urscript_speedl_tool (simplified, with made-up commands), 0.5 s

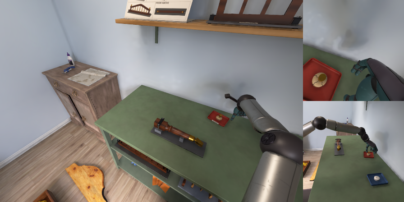R 591 619 593, -3 100 2, 78 1 63, 60, tips 15 9 124, 24 84 125, 6 84 125, -10 41 63, -22 39 57. Base. Camera 705, 0 63 78, 100 0 0

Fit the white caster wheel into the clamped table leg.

speedl(in_tool([-0.222, 0.050, -0.006, -0.02, -0.02, 0.42]), a=5)
rq_move(97)
set_thumb([0.000, 0.000, 0.000])
set_index([0.000, 0.000, 0.000])
set_middle([0.000, 0.000, 0.000])
set_ring([0.000, -0.002, 0.004])
set_little([0.001, 0.000, 0.003])
set_base([0.000, 0.000, 0.000])
